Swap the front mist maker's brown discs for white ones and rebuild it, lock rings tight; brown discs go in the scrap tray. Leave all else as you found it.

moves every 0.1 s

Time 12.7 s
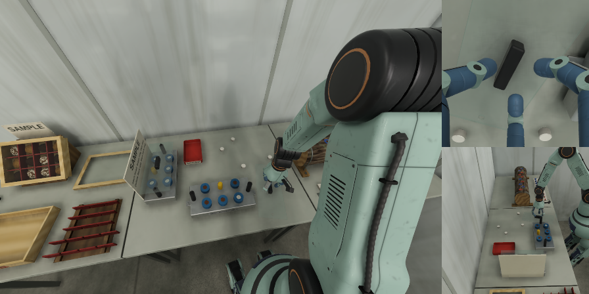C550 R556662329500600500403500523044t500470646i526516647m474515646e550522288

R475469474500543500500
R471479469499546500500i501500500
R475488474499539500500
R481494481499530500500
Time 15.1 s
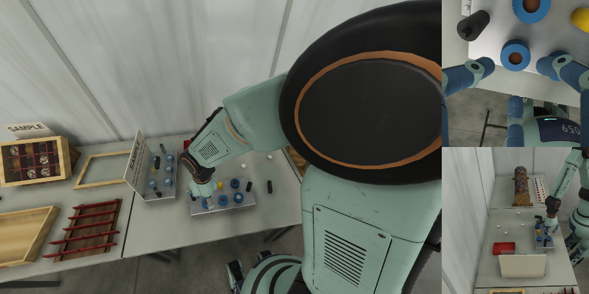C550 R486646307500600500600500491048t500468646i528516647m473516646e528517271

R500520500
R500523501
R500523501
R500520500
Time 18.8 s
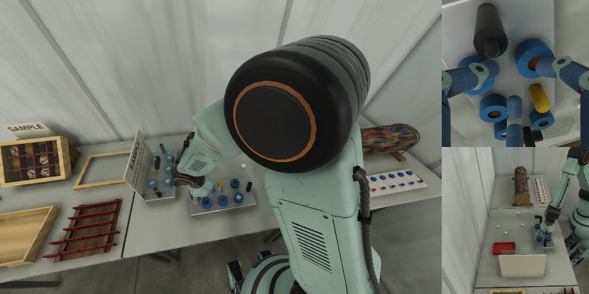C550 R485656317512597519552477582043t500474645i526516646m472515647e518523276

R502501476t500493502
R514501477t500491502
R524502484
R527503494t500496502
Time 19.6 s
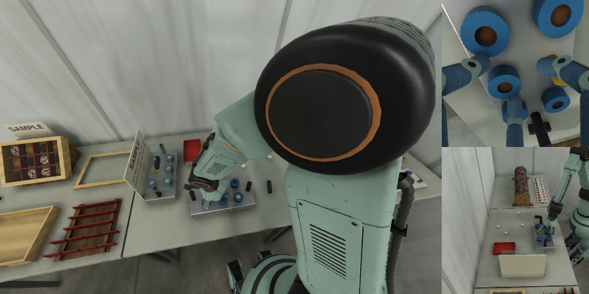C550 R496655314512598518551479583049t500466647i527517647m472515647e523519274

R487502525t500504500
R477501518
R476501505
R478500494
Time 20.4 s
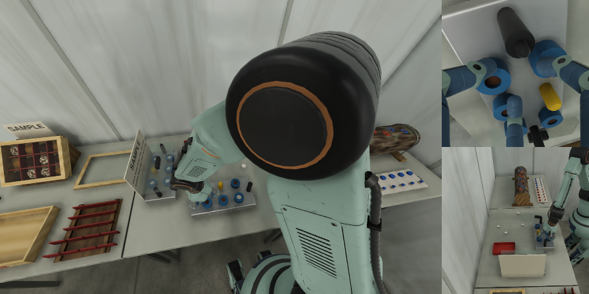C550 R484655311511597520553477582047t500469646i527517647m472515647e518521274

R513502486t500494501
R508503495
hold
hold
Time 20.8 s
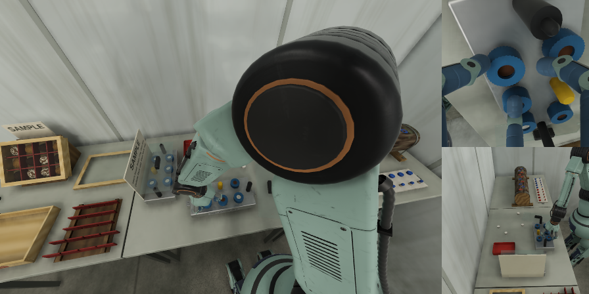C550 R486655309512598519552478582051t500463647i527517647m472515647e519520273

R511501499t500502500
R521500499t500503500
R524500506t500506499
R519500515t500508499
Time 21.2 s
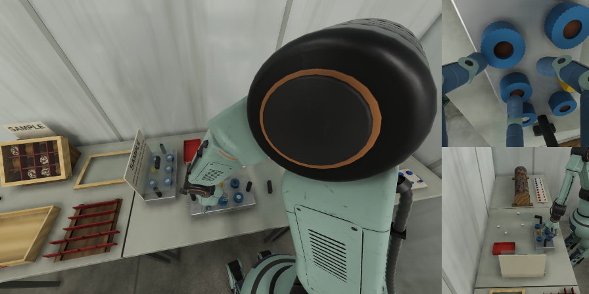C550 R493655309512598519552478583053t500460648i527517647m472515647e522519273

R510500523t500510498
R499499526t500511498
R486499524t500508498
R479499516t500503499
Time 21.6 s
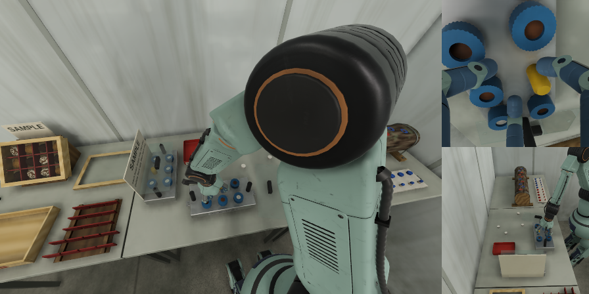C550 R493655319512597519552478583045t500472646i527517647m472515647e522521276

R478500505t500498500m500501500
R478500495t500497501
R484500485t500496501
R491500478t500494502
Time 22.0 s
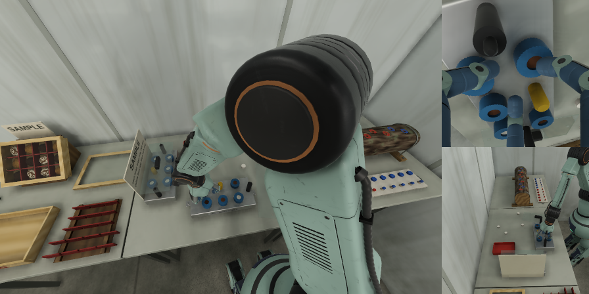C550 R484655316512597519552477582044t500474645i527517647m473516647e518522276

R502500476t500493502
R514501477t500491503
R523502484t500493502
R527503494
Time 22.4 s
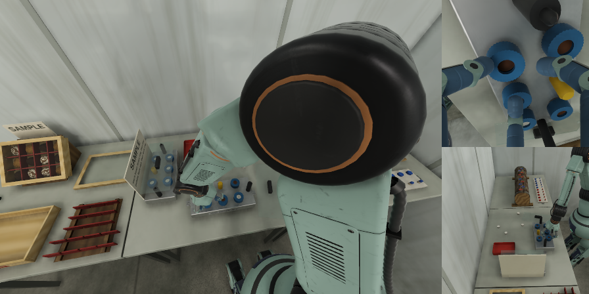C550 R489654309511598519553478582049t500467646i527517647m472516647e520520273

R525504506
R521505515t500498501
R512504522t500502501
R501503527t500504500
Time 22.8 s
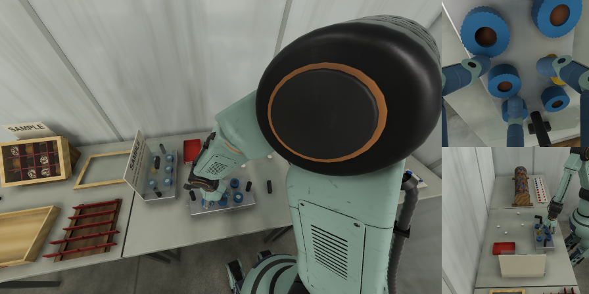C550 R496654313511598518552479583050t500464647i527517647m472516647e524519274

R487502525t500503501
R477501518
R476500505t500498501
R478500494
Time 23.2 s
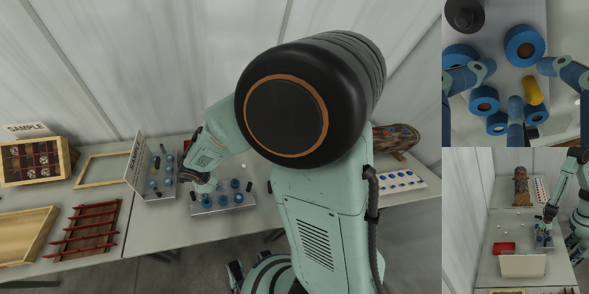C550 R488655320512597519552478582046t500470647i527517647m472516647e520522277

R485501484t500496500
R492501478500501500500
R501500475497507502500t500495500
R509500476493514505500t500496500
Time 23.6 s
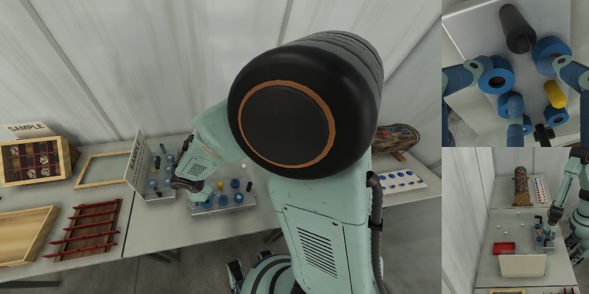C550 R485655311511598515559481579049t500466647i527517647m472516647e518521275

R508505485491522508500
R503511495490527510500t500501500
R499511500492525509500t500502500
R499505500496518505500t500505500i496497500m505497500
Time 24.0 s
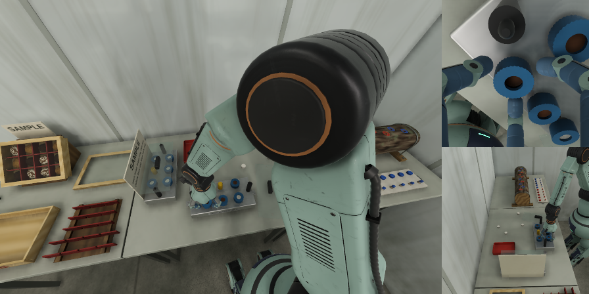C550 R486658308501600501584498554049t500467647i527517647m472516647e521522277

R501502499498508502500t500505500
R501501499499496501500t500505500i496497500
R500500500500474501500i499499500m501499500
R500499501500454500500t500504498i494496497m507496497
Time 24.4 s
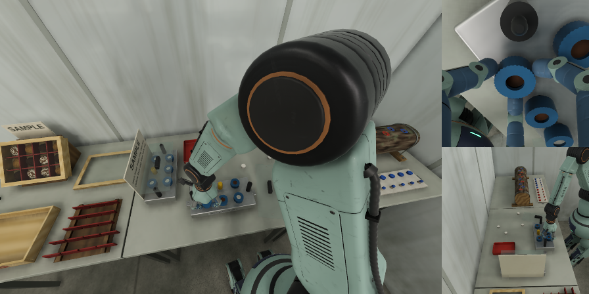C550 R486658307500600500570500572040t500472647i524514647m476514647e521522278

R500497501500445500500t500510496i486492494m515492493
R500495500500448500500t500517493i479488489m523487488
R500489500500468500500t500518492i478488488m523487487
R500483500500489500500m522487488
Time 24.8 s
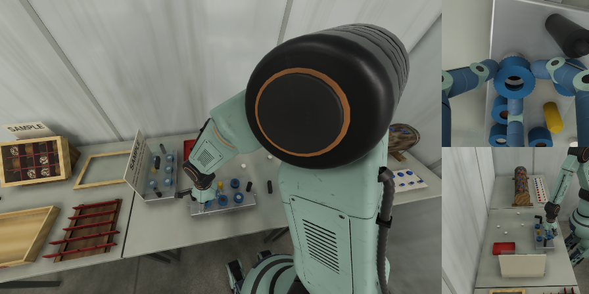C550 R486656308500600500518500598036t500473646i522512645m478513646e523521276

R500480500i479488489
R500481499
R500489499499500500500
R500497500
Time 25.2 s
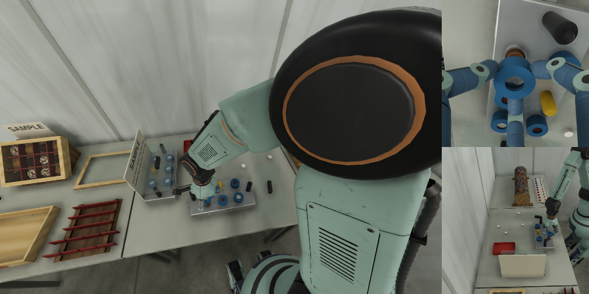C550 R486648307500600500516500599035t500473646i522512645m478513646e526517272

hold
hold
R492493495
R483487488
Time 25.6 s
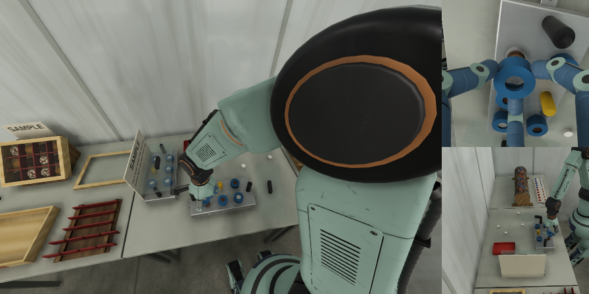C550 R483646306500600500516500599035t500473646i522512645m478513646e527517271

R469494478
R457507470
R452517466
R451523466
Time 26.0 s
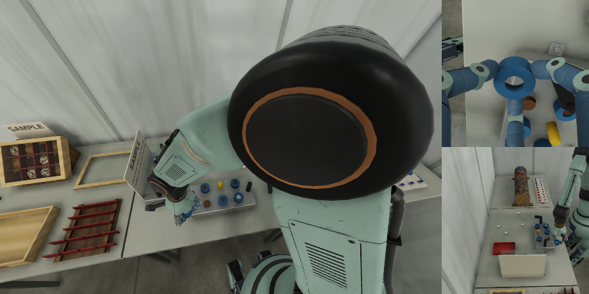C550 R465650293501600500516500599035t500473646i522512645m478513646e518520269

R456531469
R463537473
R475538482500500501500
R488534492m522486488
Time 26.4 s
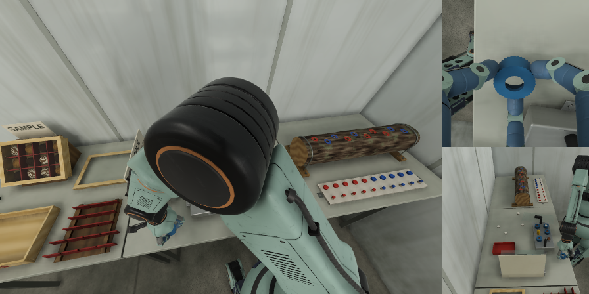C550 R452665283501600500516500599035t500473646i522512645m478513646e500530270

R496525498
R500517499
R501509500
hold
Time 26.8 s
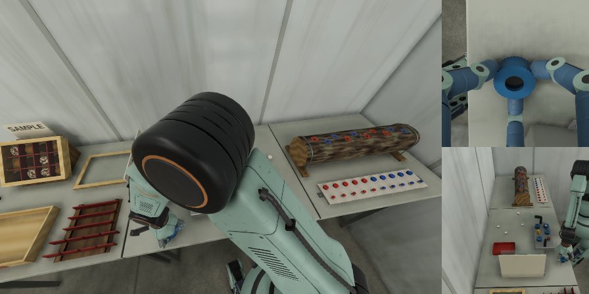C550 R451672283500600500516500599035t500473646i522512645m478513646e495534272

R500500500
hold
Rt500513495i484491493m516489492
Rt500504499i494497498m506496498
Rt500499500i501500500m499501500
Rt500497500i503502500m497502500
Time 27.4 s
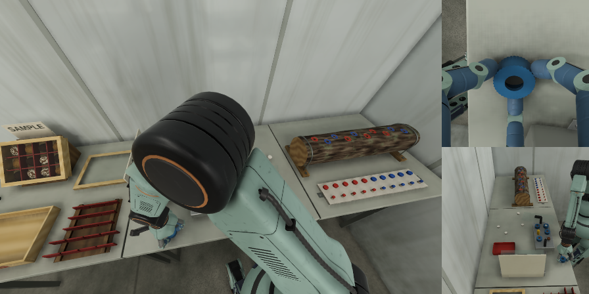C550 R451672283500600500516500599037t500472646i523513646m477513646e495534272

Rt500496500i503502500m497502500
hold
Rt500499500i502501500m497502500
Rt500499500i503501500m497502500
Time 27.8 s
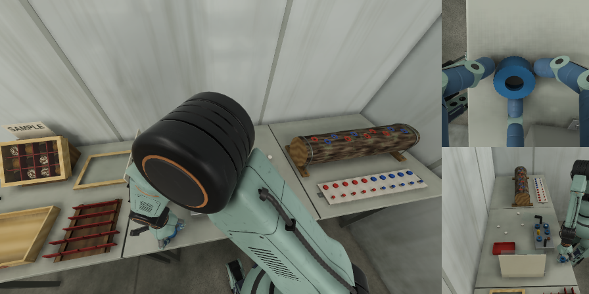C550 R451672283500600500516500599045t500468646i526515646m474515646e495534272

R500498500i503502500
R501489500i502502501
R504480502500497500500t500499501
R515476511500490500500i501501501
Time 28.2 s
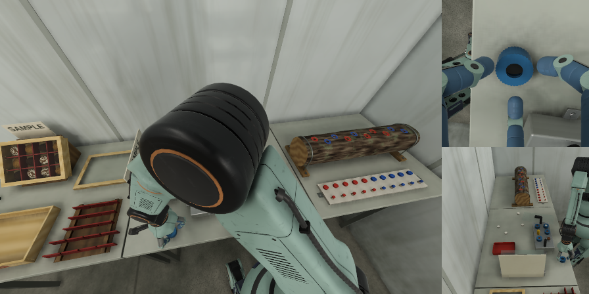C550 R452666284500600500512500599049t500467646i528517647m472516646e498531271

R529476521500482500500t500504500i496497500m503498500
R541477529500473500500t500505500i496497500
R547478533500466500500t500506500i496497500
R549479535500465499500t500505500i496498500m503498500
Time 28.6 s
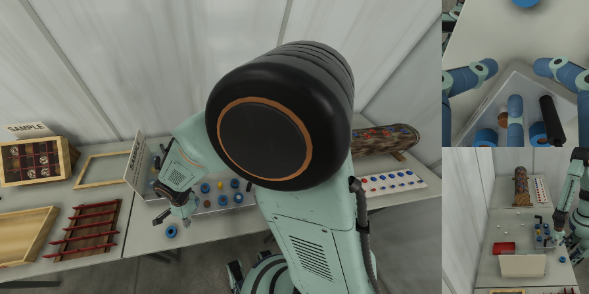C550 R471656297499600500470500595041t500473647i525514647m475515646e513523273

R547481533500468499500i496498500m503498500
R537485527500476499500m503498501
R527489520500484499500t500502500m501499500
R514495510500492499500t500508497i491495496m508495497
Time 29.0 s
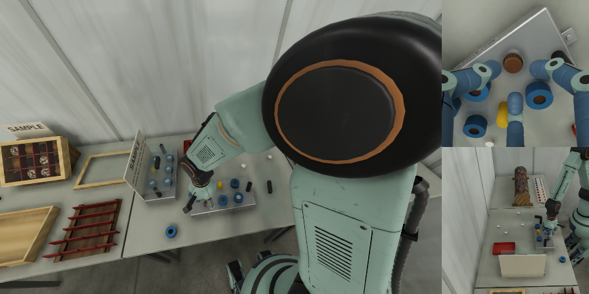C550 R485650307500600500442500581034t500476647i521512647m477513647e525518273

Rt500501500i499500500m502499500
R500500500t500498501i501500501
Ri504502502
R500502500
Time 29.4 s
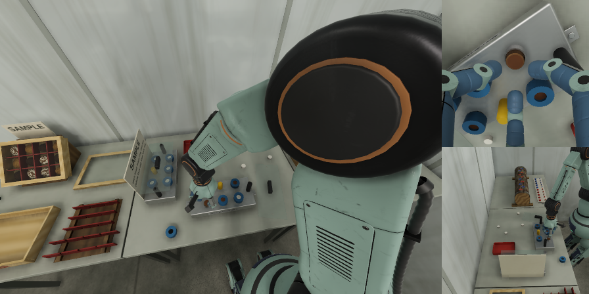C550 R486649307500600500441500581032t500476647i520512647m479512646e526518273

R500513500
R500523500
R499524500
R500518500
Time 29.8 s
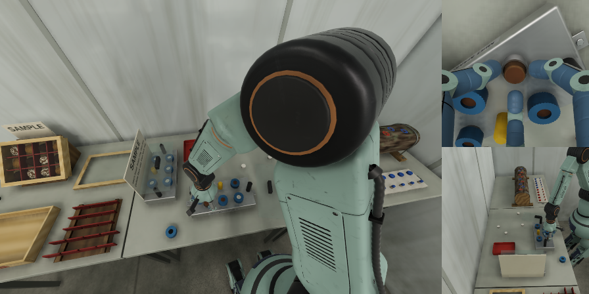C550 R486658307500600500441501581032t500475647i521512647m479512647e522521277

R500511500
hold
hold
Rt500506500i495497500m504498500
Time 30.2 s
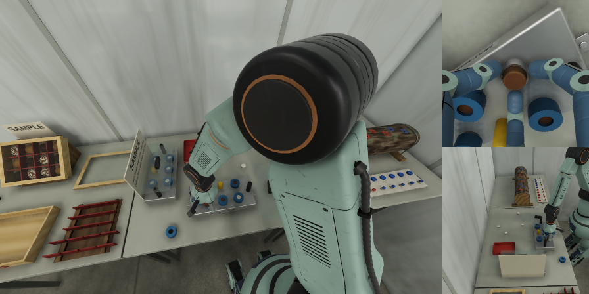C550 R486660307500600500441500581032t500475647i521512647m479512647e520523279

R500500500
Rt500506500m504498500
Rt500501499i495497500m504497500
Ri499500500m504497500
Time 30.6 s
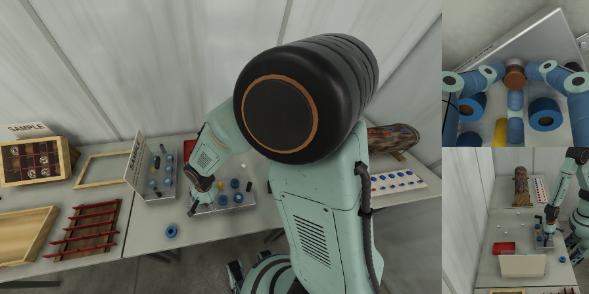C550 R486660307500600500441500581023t500480647i516509647m483510647e520523279

Rt500505498i495497498m504498498
R500500500t500508497i493496496m506497496
R500495500
R500489500i493495496m506496497
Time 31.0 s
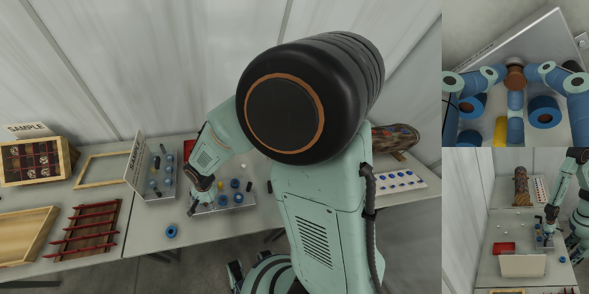C550 R486659307500600500441500581020t500482646i515509646m485509646e521522278

R500481500t500506498i492495496m507496497
R500475499
R500476500
R500482500
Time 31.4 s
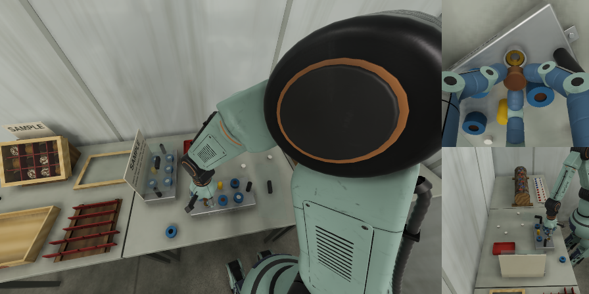C550 R485649308500600500441500581019t500482646i515509646m485509646e526518273

R500490500t500507497i492494495m508496496
hold
Rm508495496
hold
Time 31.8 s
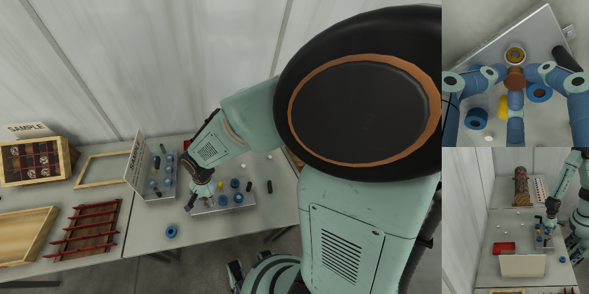C550 R486647307500600500441500581019t500482646i515509646m485509646e527517271

R499500502
R496496511500498500500
R492493523500496500500
R487496539500493501500
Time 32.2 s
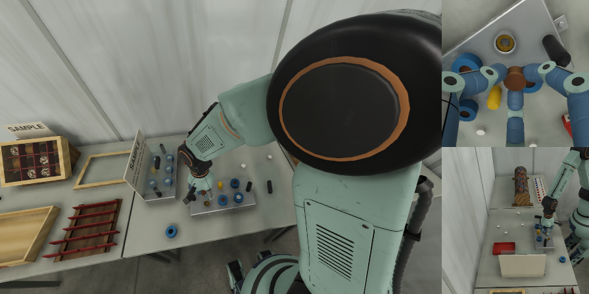C550 R483645315500600500438500578019t500482646i515509646m485509646e526518273

R482501551500490501500
R480505556500489500500
R480507556501488500500
R480507556501487500500
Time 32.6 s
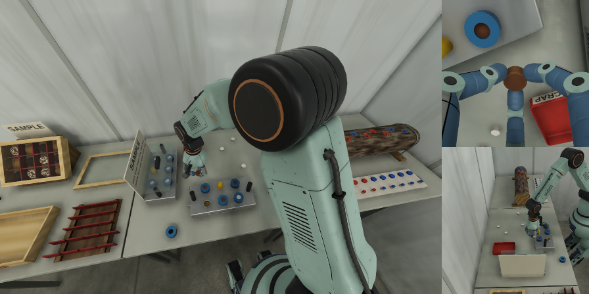C550 R475647339500600499425501566019t500482646i515509646m485509646e519527286

R480507556501486500500
R480507557501486501500
R480508557501487501500
R480509555501488501500
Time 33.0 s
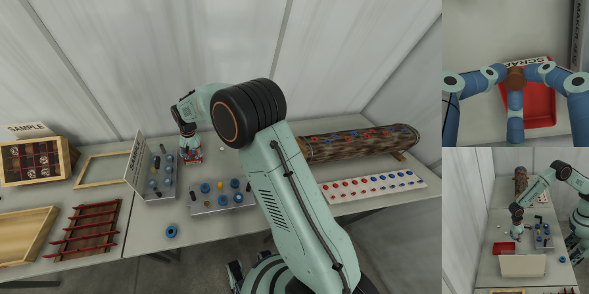C550 R466650363500600499413501550019t500482646i515509646m485509646e511543300

R482511551501490500500
R486513539501492500500
R491513525501495501500
R495508512
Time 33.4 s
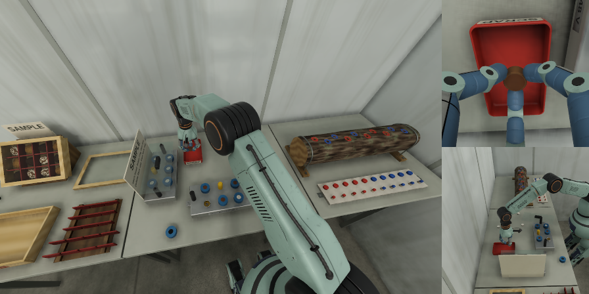C550 R461656378500600499409500541019t500482646i515509646m485509646e506561310

R498503504
R500501500501500500500
hold
hold
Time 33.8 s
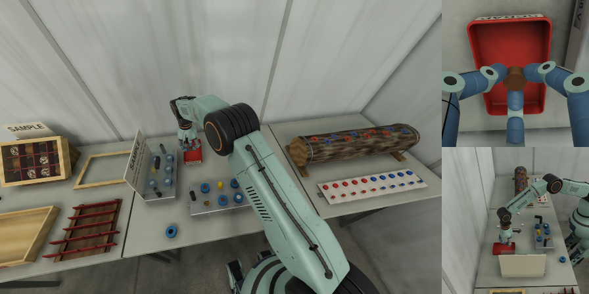C550 R461656379500600500409500541019t500482646i515509646m485509646e506562311

R502510495
R505521491
R504525492
R503524495
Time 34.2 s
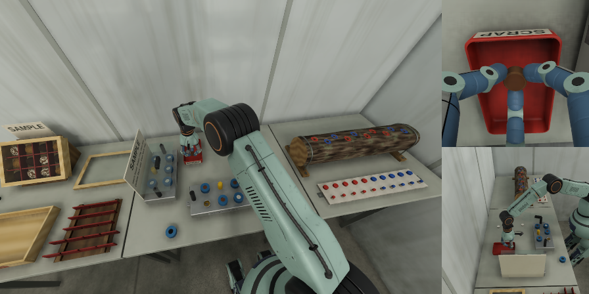C550 R462663376500600500409500540019t500482646i515509646m485509646e506562311

R501521498
R501518499
R500511500
R500504500t500505498i494495497m506497497
